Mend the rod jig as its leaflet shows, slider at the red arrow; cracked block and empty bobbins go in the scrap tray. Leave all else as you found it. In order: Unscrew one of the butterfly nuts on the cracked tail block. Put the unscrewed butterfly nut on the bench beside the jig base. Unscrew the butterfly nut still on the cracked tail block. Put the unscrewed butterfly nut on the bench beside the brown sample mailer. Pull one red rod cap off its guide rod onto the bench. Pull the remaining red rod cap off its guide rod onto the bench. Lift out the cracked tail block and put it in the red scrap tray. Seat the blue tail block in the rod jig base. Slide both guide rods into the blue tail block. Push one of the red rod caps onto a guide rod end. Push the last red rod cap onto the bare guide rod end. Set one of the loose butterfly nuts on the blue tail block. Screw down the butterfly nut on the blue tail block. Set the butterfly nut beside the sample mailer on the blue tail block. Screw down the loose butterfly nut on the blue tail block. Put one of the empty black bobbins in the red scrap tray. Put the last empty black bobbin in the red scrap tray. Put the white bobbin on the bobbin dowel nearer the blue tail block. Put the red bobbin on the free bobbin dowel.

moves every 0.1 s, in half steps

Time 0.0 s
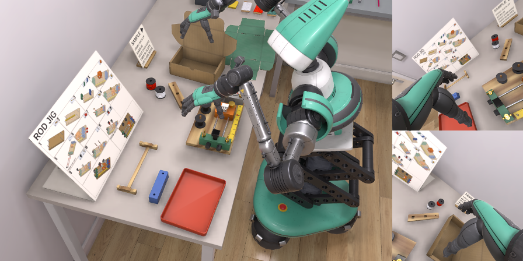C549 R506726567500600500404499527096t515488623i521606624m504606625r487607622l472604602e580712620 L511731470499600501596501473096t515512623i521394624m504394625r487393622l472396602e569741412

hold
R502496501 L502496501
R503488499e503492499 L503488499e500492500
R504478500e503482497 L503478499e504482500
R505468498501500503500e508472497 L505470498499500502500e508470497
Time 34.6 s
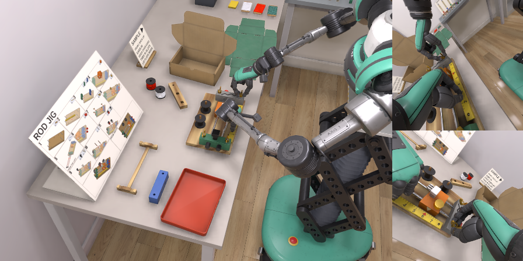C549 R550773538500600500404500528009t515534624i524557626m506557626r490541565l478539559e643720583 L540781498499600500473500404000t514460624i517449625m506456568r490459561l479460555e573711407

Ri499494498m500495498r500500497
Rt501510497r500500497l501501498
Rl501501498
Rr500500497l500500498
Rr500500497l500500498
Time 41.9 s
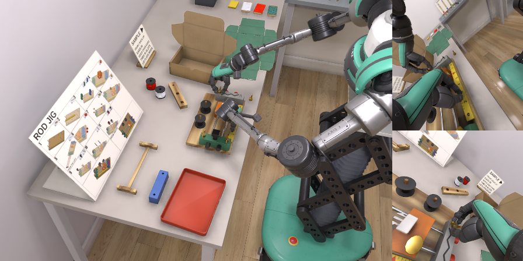C549 R528773545500600500406500533013t515532625i524558626m506561626r490541566l478539559e628719575 L540781498499600500473500404000t514460624i517449625m506456568r490459561l479460555e573711407

R499500502t500500499i500492499m500495500
Ri500497499m500495500
Rm500494500
Rt500503499i499496499m500499499
Rt500510498i498493498m500498498r500500499
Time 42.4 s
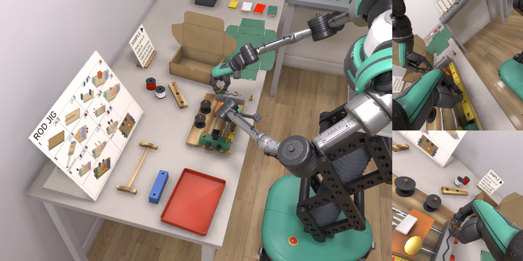C549 R528773545500600500406500533010t515531625i525555626m506556626r490541566l478539559e628719575 L540781498500600500473500404000t514460624i517449625m506456568r490459561l479460555e573711407

Rt501514496i498491497m500496497r500500497l501501497
hold
Rm500495497r500500497
Rm500494497r500500497l501500498
Rt500511497l500500498
Rr500500497l500500498
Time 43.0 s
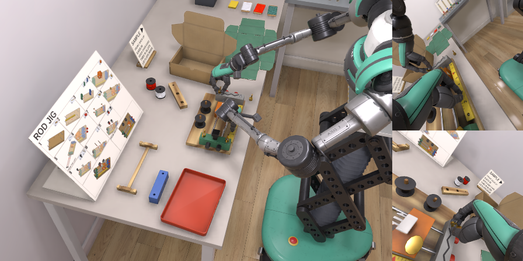C549 R528773545500600500406500533007t516533624i525553626m507556625r490540561l479540555e628719575 L540781498500600500473500404000t514460624i517449625m506456568r490459561l479460555e573711407

hold
R500500500500496500500m499495498r500501497l500501498
R500500500500478500500
R501500503500456500500
R501500503500446500500t500512496r500501498l500501498e506472536
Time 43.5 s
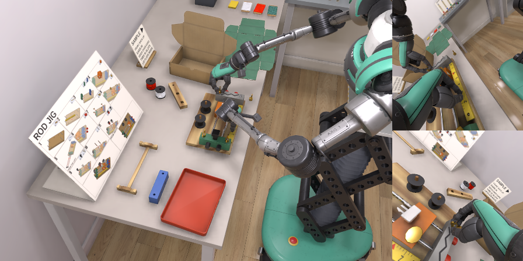C549 R528773545500600500401500517007t516533624i525553626m506556625r490541558l478541552e629718578 L540781498499600500473500404000t514460624i517449625m506456568r490459561l479460555e573711407

R499500502498444499500t500514496i497492497m500494497
R499500502498444499500t500515495i497491497m500493497
R499500502498444499500t500516495r499501499
R498500504500442500500
R498500504499446502500m499492496
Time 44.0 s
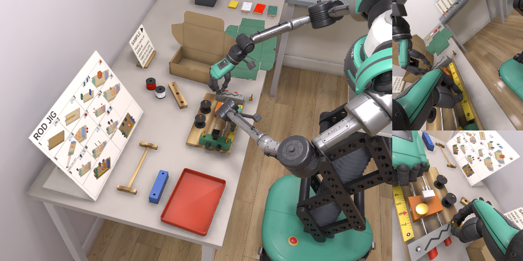C549 R528773544500600501408501461006t516534624i525553626m507556625r490543556l478542551e628710584 L540781498499600500473500404000t514460624i517449625m506456568r490459561l479460555e573711407

R498500504497468501500
R498500504498488499500
R498500504500498500500
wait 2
Rt500512496i498493497m500494497
Rt500504499i499497499m500498499
Rt500499500i500501500m500501500
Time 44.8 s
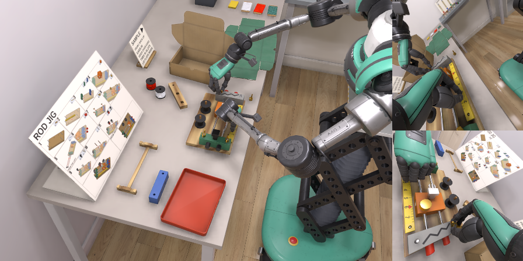C549 R528773544500600500412500452008t516533625i525554626m506557625r489543556l478542551e627709584 L540781498499600500473500404000t514460624i517449625m506456568r490459561l479460555e573711407

Rt500499500i500501500m500501500
Rt500498500i500502500m500502500
Rt500498500i499502500m500502500
Rt499495500i500507500m500505500r500499501l500499501
Rt499491500i500516499m500510500r501497503
Rt499494500i499515498r500498506l501498505
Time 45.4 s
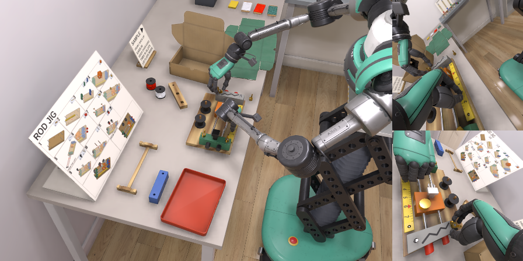C549 R528773545500600500412500452026t515525625i525566626m506566625r490540558l478541552e627709585 L540781498499600500473500404000t514460624i517449625m506456568r490459561l479460555e573711407

Rt500498500i499507499l501499504
Rt500501500i499500500r500500503
Rr500500502l500499504
R498500499r500500502
R488496503r500500502l501499503
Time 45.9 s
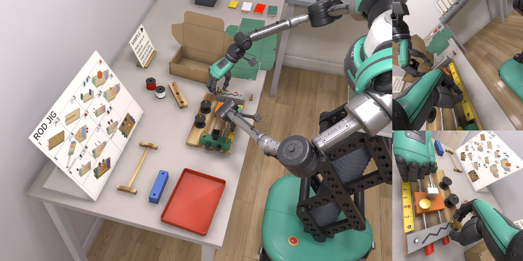C549 R528773545500600500412500452029t515525625i524569626m506569625r490540563l478539558e627709584 L540781498499600500473500404000t514460624i517449625m506456568r490459561l479460555e573711407

R477492507r500500502l501500502
R471494507500506500500r500500502
R466498503500512500500
R467500494500516500500r500500501
R473500482500516500500
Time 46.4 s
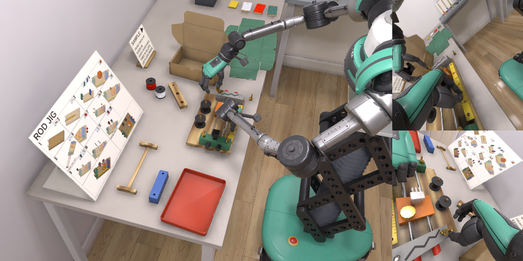C549 R520772545500600500408500460032t515522625i524569626m506569625r490540566l479539560e621709581 L540781498499600500473500404000t514460624i517449625m506456568r490459561l479460555e573711407

R486500472502516501500
R498500469502516501500t500504499
R514498473500516500500t502505499
R526500481500516500500
R534502497500516500500t505502500
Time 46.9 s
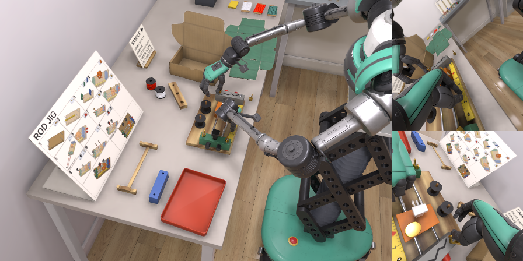C549 R522772539500600500403500474025t513529623i524569626m506569625r490540566l479539560e622711579 L540781498500600500473500404000t514460624i517449625m506456568r490459561l479460555e573711407

R534502513500516500500t504498501
R523502528500516500500t503496501e524496519
R510502537500516500500t501494501
R495502537500516500500t499494501
R481502533501516498500t496494501
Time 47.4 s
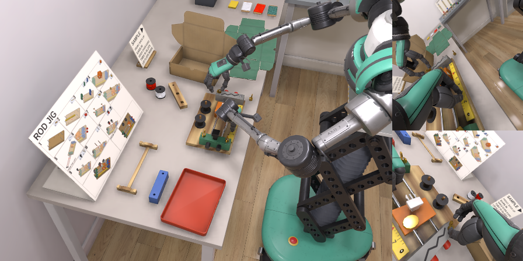C549 R526772546500600500401500489029t521526624i524569626m506569625r490540566l479539560e627711583 L540781498499600500473500404000t514459624i517449625m506456568r490459561l479460555e573711407

R469502521501516498500t493495501
R464502508500516500500t493498500
R468500488500516500500t494502499
R477498477502516501500t497504499
R493498471502516501500t500506499
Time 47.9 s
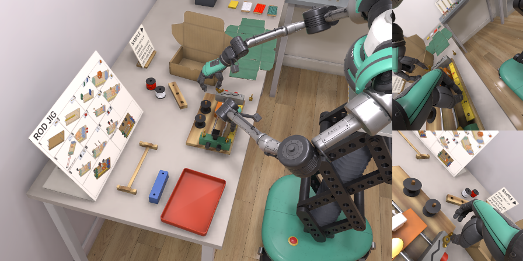C549 R519772546500600500400500504035t509520624i524569626m506569625r490540566l479539560e622713577 L540781498499600500473500404000t514460624i517449625m506456568r490459561l479460555e573711407

R507498468499516502500t503507500
R521498472499516502500t506506500
R531500483500516500500t508503501
R535502500501516498500t509499501
R532504512498516499500t509494502
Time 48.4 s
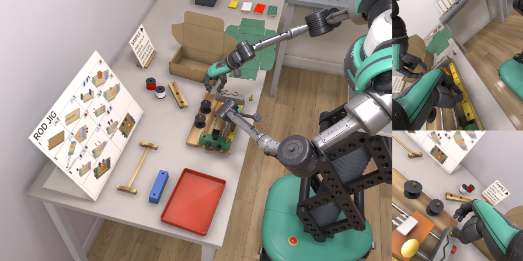C549 R525771544499600500402499519019t512535622i524569626m506569625r490540566l479539560e625715577 L540781498500600500473500404000t515460624i517449625m506456568r490459561l479460555e573711407

R522504525498516499500t509489502
R509506530499514497500t507487502
R492506527501510498500t504487502
R480506522t500489502
R472502509t496496501
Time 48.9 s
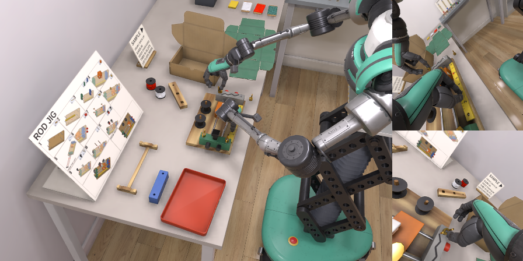C549 R524772550500600500404500528036t521518625i524569626m506569625r490540566l479539560e626715578 L540781498499600500473500404000t514460624i517449625m506456568r490459561l479460555e573711407

R470504498t495501500
R472502483t495506499e474496484
R478502475t497511499
R489502469t502515499
R502502466t507519499
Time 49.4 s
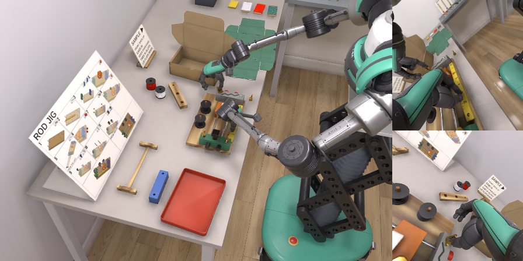C549 R520772546501600501404501528041t504513624i524569626m506569625r490540566l479539560e621715574 L540781498499600500473500404000t514460624i517449625m506456568r490459561l479460555e573711407

R514500469t512520499
R523500477t516519499
R527500494t516516498
R526502505t516511498
R517502516t514505499
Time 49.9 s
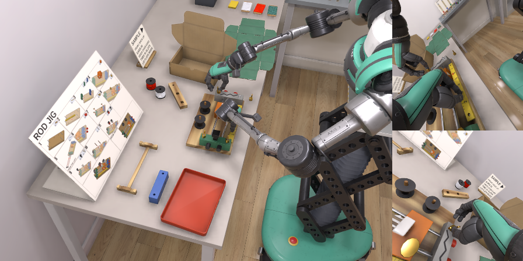C549 R526772545500600500404500528019t517535622i524569626m506569625r490540566l479539560e626716577 L540781498499600500473500404000t514460625i517449625m506456568r490459561l479460555e573711407

R507500523t510500500
R493500525t505497501
R481500524t500495501
R473500517t497496501
R469502506t496499500
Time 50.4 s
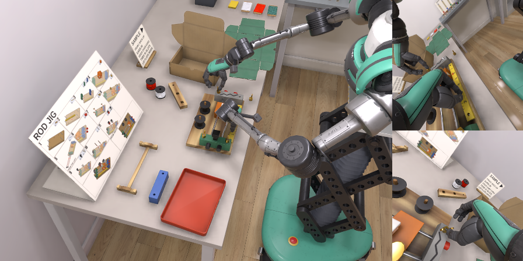C549 R523771550500600500404500528032t524522625i524569626m506569625r490540566l479539560e625715578 L540781498499600500473500404000t514460624i517449625m506456568r490459561l479460555e573711407

R468502493t495503500
R472504483t494508499
R483504473t496513498
R496502470t499516498
R508502471t503517498
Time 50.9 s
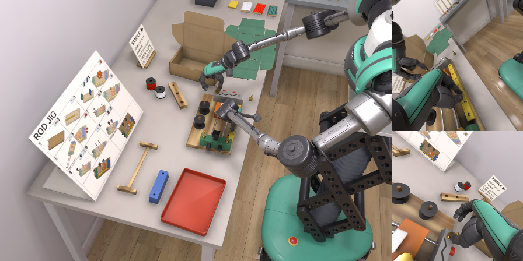C549 R520771545501600500404501528034t509520624i524569626m506569625r490540566l479539560e621716574 L540781498499600500473500404000t514460624i517449625m506456568r490459561l479460555e573711407

R519502478t506516498e512502507
R526502490t508513498
R529500499t509507499
R523500512t509501500
R515500522t506497501
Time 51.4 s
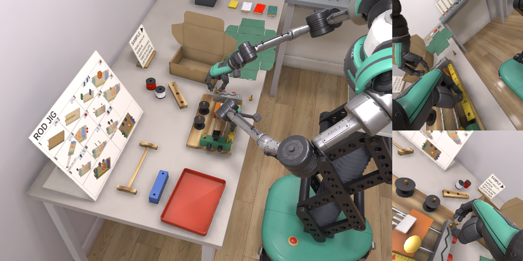C549 R526772544500600500404500528019t517535622i524569626m506569625r490540566l479539560e626716577 L540781498499600500473500404000t514460624i517449625m506456568r490459561l479460555e573711407

R507500523t500493501
R500500515t497492502
Rt496493501
R499500502
Rt499498500
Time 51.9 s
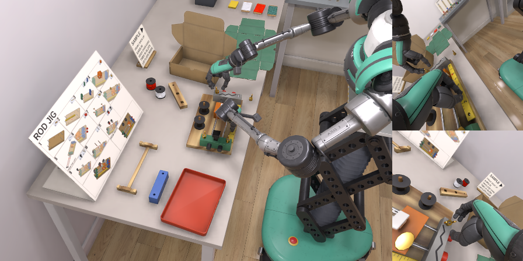C549 R527772548500600500404500528029t515526624i524569626m506569625r490540566l479539560e627716579 L540781498499600500473500404000t514460624i517449625m506456568r490459561l479460555e573711407

hold
hold
R496500505
R496502505
R504506491
R511510474
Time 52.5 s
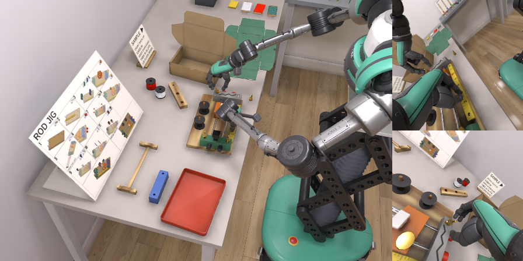C549 R528773547500600500404500528029t515525624i524569626m506569625r490540566l479539560e627716579 L540781498499600500473500404000t514460624i517449625m506456568r490459561l479460555e573711407

R510508478
hold
hold
Rm500498499
R501500498500498500500t500502500i500497500m500499499
R498500499500494500500t500504500i500494500
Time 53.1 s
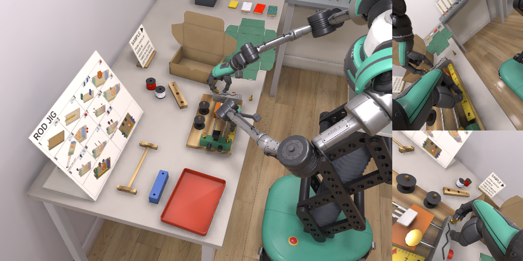C549 R528773545500600500404500527029t515526624i524569626m506571625r490540566l479539560e628717578 L540781498499600500473500404000t514460624i517449625m506456568r490459561l479460555e573711407

R496500498500488500500t500504500i500499500m500499500
R496500498500480500500t500504500
R496500498500472500500t500504500m501500500
R494498499498468499500m500500499
R494498499498468499500t500503500m500501500
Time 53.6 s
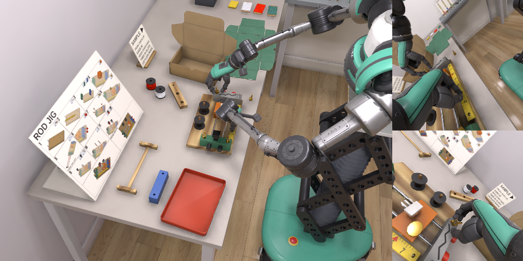C549 R527773544500600500400500504022t515532624i524568626m507570625r490540566l479539560e628714580 L540781498499600500473500404000t514460624i517449625m506456568r490459561l479460555e573711407

R496500500500468500500t500503500
R494500499500468500500t500503500
R494500499498470499500t500503500
R494500499498472499500t500503500
R496500500500478500500t500500499i500498500m500499500
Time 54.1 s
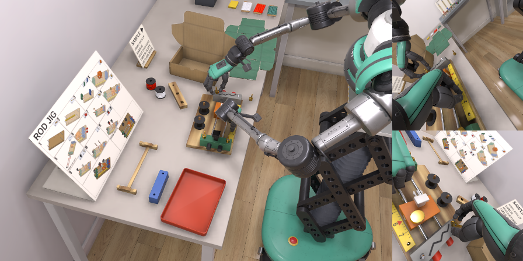C549 R526773544500600500403500476021t515534625i524568626m506571625r490540566l479539560e626711583 L540781498499600500473500404000t514460624i517449625m506456568r490459561l479460555e573711407

R496500500500486500500t500506498i499496499m500496499r500500499l500500499
R496500500499492502500t501511496i499493498m500494498r500500497l500500497e496490505
Rt501514496i499494498m500494498l501500497
R497498501500500500500r500500497
R496498498t500513496i500498500r500500497l501501497
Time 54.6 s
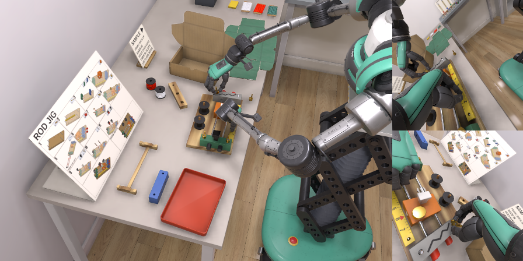C549 R526773544500600500404500471012t516536624i523561624m506565623r490540563l479539557e626709584 L540781498499600500473500404000t514460624i517449625m506456568r490459561l479460555e573711407

Ri500498500m500499500
Rr500500497l500500498
Ri500497499r500501497l500500498
Rm500499500l500500498
R494496499r500501498l500501498
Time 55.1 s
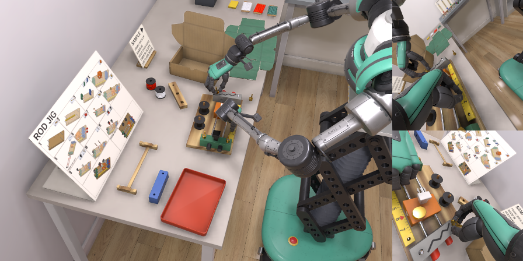C549 R526773544500600500404500471011t516536624i523560624m506563623r490541558l479540553e626709584 L540781498499600500473500404000t514460624i517449625m506456568r490459561l479460555e573711407

R494494499r500501498l500501498
R495490498
R495486498r500501499l500501499
R494486499t501513496m500499500r499501499
R497490501t500506498l500501500
